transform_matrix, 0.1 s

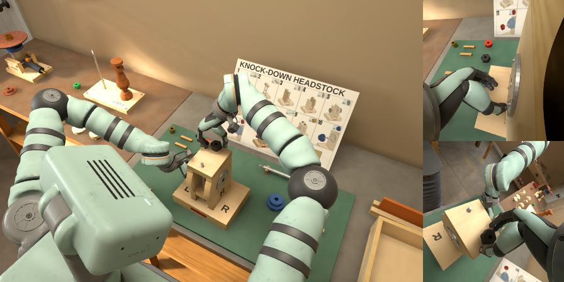R 496 51 242, 4 -22 -98, -22 95 -22, 43, tips 12 11 104, 20 66 105, 5 66 105. L 460 116 74, -4 -57 -82, -75 -52 40, 40, tips 12 -13 104, 20 -65 105, 6 -65 105. Base. Camera -18 -257 908, 58 36 -74, 49 -87 -3
right matrix: -0.976 -0.215 0.043 0.496 -0.219 0.952 -0.215 0.051 0.005 -0.219 -0.976 0.242; gripper: 0.043; thumb: 0.012 0.011 0.104; index: 0.020 0.066 0.105; middle: 0.005 0.066 0.105
left matrix: 0.660 -0.751 -0.037 0.460 -0.629 -0.525 -0.574 0.116 0.411 0.402 -0.818 0.074; gripper: 0.040; thumb: 0.012 -0.013 0.104; index: 0.020 -0.065 0.105; middle: 0.006 -0.065 0.105
base: 0.000 0.000 0.000

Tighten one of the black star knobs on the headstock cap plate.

right matrix: -0.764 -0.630 0.137 0.496 -0.645 0.745 -0.172 0.051 0.007 -0.220 -0.976 0.241; thumb: 0.013 0.011 0.104; index: 0.020 0.067 0.105; middle: 0.005 0.067 0.105
left matrix: 0.663 -0.747 -0.041 0.460 -0.628 -0.526 -0.574 0.114 0.408 0.407 -0.818 0.070; gripper: 0.047; thumb: 0.014 -0.011 0.104; middle: 0.005 -0.075 0.107
